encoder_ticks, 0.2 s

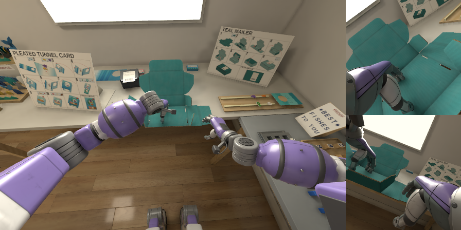R joints 44 66 -69 125 -22 -48 105, 424 -189 825, 34 24 -91, 94 -7 33, 66, tips 15 6 124, 21 87 125, 4 87 126, -12 87 122. L joints 68 23 -65 94 23 -72 50, 525 17 819, -5 1 -100, -97 22 5, 65, tips 15 -7 124, 21 -86 125, 4 -89 125, -12 -87 122. Torso joints 453. Base. Camera 148 -5 1329, 59 -4 -80, -7 -100 0
2546,2800,1267,3467,1797,1506,3247,66,15,6,124,21,87,125,4,87,126,-12,87,122,2818,2312,1304,3119,2313,1233,2620,65,15,-7,124,21,-86,125,4,-89,125,-12,-87,122,453,0,0,2048

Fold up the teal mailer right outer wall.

2480,2721,1264,3450,1636,1368,3264,66,15,7,124,21,87,125,4,88,125,-12,87,122,2819,2304,1301,3089,2336,1237,2605,72,15,-7,124,22,-86,125,4,-102,127,-12,-87,122,452,0,0,2048
